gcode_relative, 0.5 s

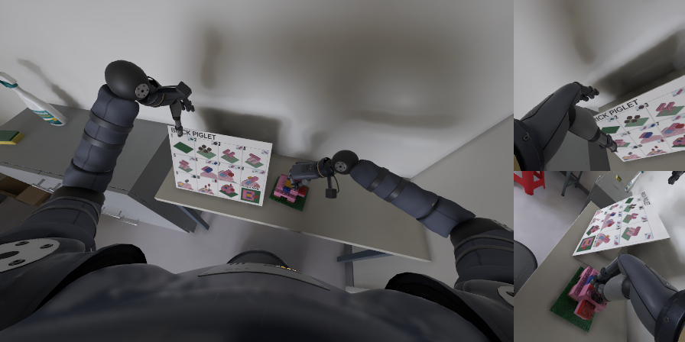R 435 -120 896, 0 1 -100, 24 97 1, 0, tips 15 47 122, 25 50 126, 5 45 123, -10 40 60, -21 39 54. L 535 282 1111, 0 0 -100, -100 0 0, 96, tips 15 12 123, 21 -106 124, 4 -106 125, -13 -107 122, -28 -104 102. Base. Camera 117 6 1508, 52 5 -85, 9 -100 0

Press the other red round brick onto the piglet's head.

T1 G91 G1 X-0.3 Y-0.2 Z-3.5 A0.0 B0.0 C0.0 S0.1
T1 M100 (thumb) 1.5 7.9 -4.1
T1 M100 (index) -1.1 -3.2 -1.9
T1 M100 (middle) -0.4 -4.3 -3.1
T1 M100 (ring) 0.0 0.4 -1.1
T1 M100 (little) -0.4 1.0 -0.6
